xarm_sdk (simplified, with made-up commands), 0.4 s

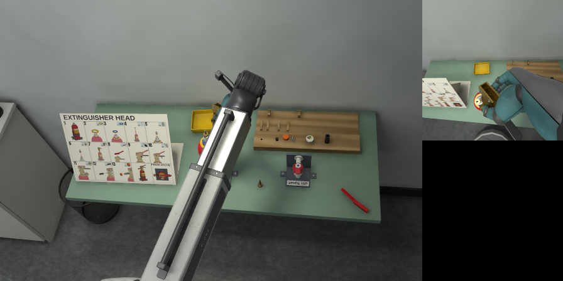R 697 44 374, -40 59 -71, 84 -9 -54, 29, tips 15 25 122, 24 68 123, 6 68 122, -8 29 64, -17 31 56. Base. Camera -91 -357 1557, 48 28 -83, 29 -95 -15
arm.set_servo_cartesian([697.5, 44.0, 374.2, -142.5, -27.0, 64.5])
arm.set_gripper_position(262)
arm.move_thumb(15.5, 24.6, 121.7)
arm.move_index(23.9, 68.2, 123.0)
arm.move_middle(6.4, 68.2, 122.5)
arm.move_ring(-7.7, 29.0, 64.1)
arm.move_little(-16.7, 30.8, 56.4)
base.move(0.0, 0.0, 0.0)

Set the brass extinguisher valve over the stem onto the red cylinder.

arm.set_servo_cartesian([678.8, 86.4, 389.2, -163.6, -43.3, 108.1])
arm.set_gripper_position(126)
arm.move_thumb(17.6, 41.9, 115.8)
arm.move_index(22.5, 58.0, 121.1)
arm.move_middle(6.0, 60.7, 119.9)
arm.move_ring(-8.0, 29.3, 62.4)
arm.move_little(-16.0, 30.8, 57.2)
